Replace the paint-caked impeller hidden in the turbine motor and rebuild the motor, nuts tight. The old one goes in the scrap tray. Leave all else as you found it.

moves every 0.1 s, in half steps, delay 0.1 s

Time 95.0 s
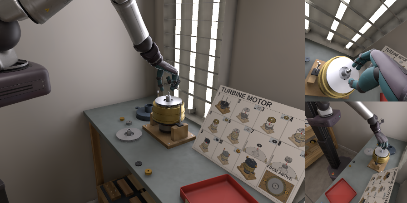C522 R517585498499600501596500528032t515523624i524570626m507570625r490540566l479539559e468471425

R504556506
R498544500
R498526498
hold
hold
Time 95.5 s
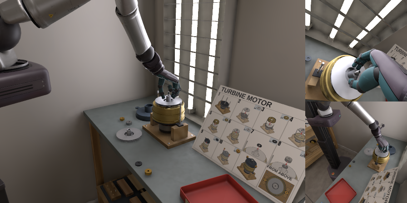C522 R518594499500600501596500529032t515523624i524570626m507570625r490540566l479539559e472479430

hold
Rt500504501i500494500m500495500
hold
Rt500504501i500494500m500494500
Rt500506500i500494500m500494500
Rt500506500i500494500m500495500
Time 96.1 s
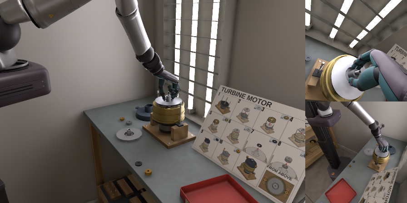C522 R518595499500600501596500529024t515526625i524565626m507566625r490540566l479539559e472479430

Rt500506500i500494500m500494500
Rt500501499i500493499m500499499
Rt500506498i500497499m499497498r500500499
Rt500511496i499496498m499495497r500500498l500500498
Rt501514496i498495498m499493498r500500497l501500497
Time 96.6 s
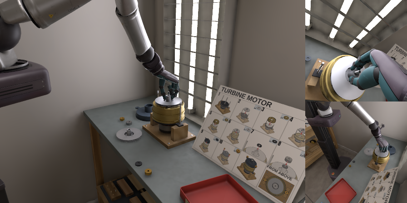C522 R518595499500600501596500529016t515529625i524559626m507562626r490540566l479539559e472479430

R498494498t501511497i499496498m500495498r500500497
R498474498i499495498r500500497l501501497
R498448500r500500497
R500414500r500500497l500500498e479448481
R496394496r500500497l500500498e471436473
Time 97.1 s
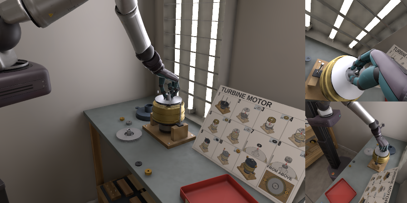C522 R518592499500600501596500529014t515531624i524559625m506561625r490540562l479540555e471477429

R483402479t501511497i499494498m500494498l500500498
R463426459t501513497r500501497l500501498
R440464432t502514496i499493498m500493497l500501498
R425496412e470452449
R415528401i498493498r499501499e484472445
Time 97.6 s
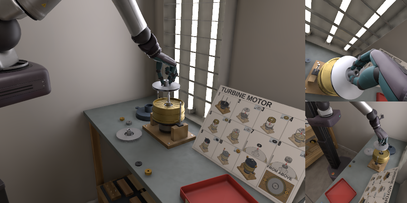C522 R514575494500600501596500529014t515531624i524559625m507561625r490541558l479541552e464463422

R415550401r499501499l500501499e502498444
R421572410e522528447
R429590418e538556449
R440606430r500502499e551584456
R450618444e559606464
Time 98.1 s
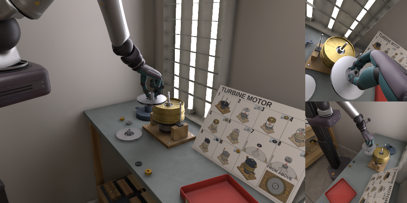C522 R497586475500600501596500529014t516531624i524559626m507561625r490542556l478542551e465464410

R463628463e561624478
R475636477500498500500e556636490
R486640488e548642499
R492640492e538640505
R496630496e526632511
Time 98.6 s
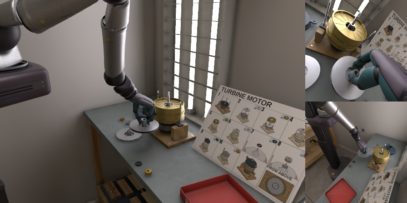C522 R490612467500600501595500530014t516531624i524559626m507561625r490543556l478542551e476489406

R496614498e516616508
R496586500e508588510
R496558500
R498530500
R498512498
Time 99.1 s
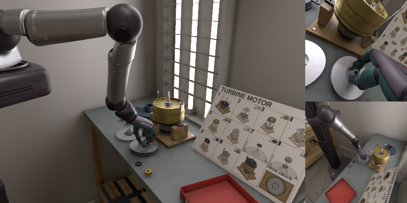C522 R490635467500600501595500530014t516531624i524559626m507561625r490543556l478542551e480511408

hold
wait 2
Rt500507498i499496499m500497499
Rt500501500i500499500m500499500
R498496500t500498500i500502500m500502500
R498492500t500496500i500504500m500504500
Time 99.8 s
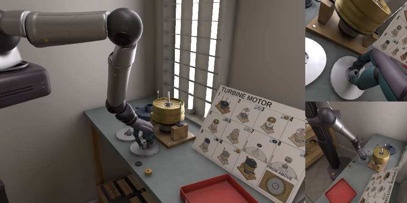C522 R490637466500600501595500530015t515530625i524560626m507562626r490543556l478542551e480512408

R498472500t500492499i500512499m500509499r500499502l500499501
R498448500502500498500t500492500m500508500r500498505l500500503
R500414504504500486500t500496500i500507500r500499504l500499504e494444488
R500390512507500476500i500501500m499501500r500498506l501498506e492442486
R505376528511500466500t500501500r500499505
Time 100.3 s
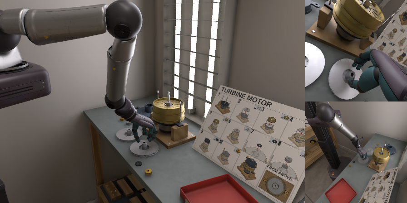C522 R490632467501600501595499530033t515522624i524571625m507570625r490542559l478542553e480506407

R511372542513500460500l500499502
R516376561513500458500r500500502l500500502
R520384573513500458500r500500502e495468544
R525396587513500458500e498484552
R529412593513502458500e500500562
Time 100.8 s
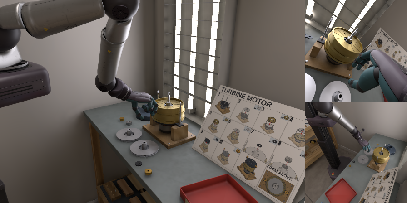C522 R494604476528596509591470529033t515523624i524570625m506570625r490541565l478539559e478495409

R527444587511502462500e502520570
R522480573509500470500e502538568
R513522546507500480500e504558552
R507550522504500488500
R502556506
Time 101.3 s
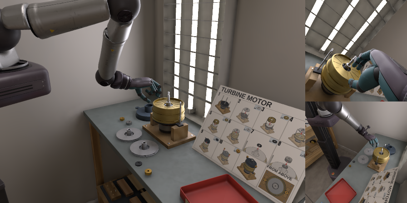C522 R500593492549586516582449526033t515523624i524570625m506570625r490541566l478540559e479499422

R498548500
R498528500
hold
hold
hold
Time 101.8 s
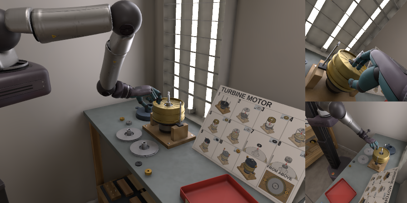C522 R501603494552584517580445525033t515523624i524570625m506570625r490541566l478540559e479507426

hold
Rt500505500i500496500m500495500
hold
Rt500505500i500496500
Rt500505500i500496500m500495500
Ri500496500
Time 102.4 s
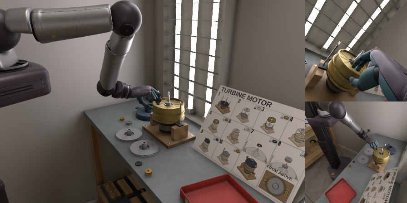C522 R501603494552584517580446525024t516527624i524567625m506566625r490541566l478540559e479507426

Rt499504500i500496500m500495500
Rt499504500i500495500m500495500
Rt500504500i500495500m500495500
Rt500505500i500495500m500495500
Rt500505500i500495500m500495500
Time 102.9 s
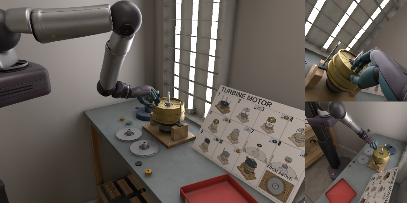C522 R501603494552584517580446525010t515534624i524559625m506558625r490541566l478540559e479507426

Rt500503500i500495500m500495500
Rt500499500i500495500m501500500
R498500498t501510496i499496498m500496497
Rt503529487i497488494m499487492r500500497l501500498
Rt506544475i495480489m498480487
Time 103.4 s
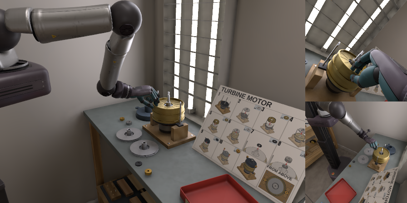C522 R501603494552584517580445525005t515535625i524555626m507556625r490541566l478540559e479507426

Rt507545472i495477488m498478486r500500497l501500497
Rt507542473m498477486r500500497
Rt507541474l500500498
R498486500r500500497l500500498
R498468500i496476487m498477485r500500497l500501498
